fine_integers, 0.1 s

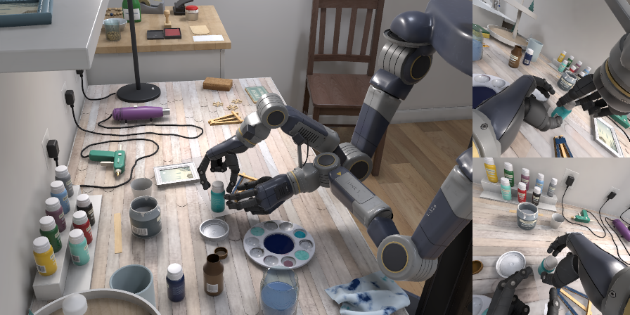R 571 -126 77, 12 26 -96, 90 -44 -1, 44, tips 15 17 124, 24 76 125, 6 77 126, -10 40 65, -22 39 59. L 529 -99 67, 77 -50 -41, -57 -82 -9, 52, tips 15 -13 124, 24 -80 125, 6 -80 125, -10 -40 66, -22 -39 59. Camera 693 847 768, -14 -84 -53, -99 16 2
57069,-12550,7681,-25095,-15624,-3643,4430,1544,1707,12421,2371,7604,12511,602,7670,12570,-1002,3990,6510,-2162,3889,5886,52886,-9871,6719,23038,-7994,15385,5161,1523,-1332,12441,2379,-7984,12535,580,-8003,12539,-968,-4027,6589,-2158,-3879,5914

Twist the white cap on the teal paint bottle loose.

56976,-12812,7639,-24830,-15479,-4297,4384,1550,1701,12422,2339,7533,12580,598,7656,12570,-1005,4009,6592,-2149,3959,5870,52892,-9868,6711,23041,-7991,15384,5151,1521,-1370,12440,2378,-7999,12536,582,-8071,12536,-968,-4055,6621,-2139,-3878,5947
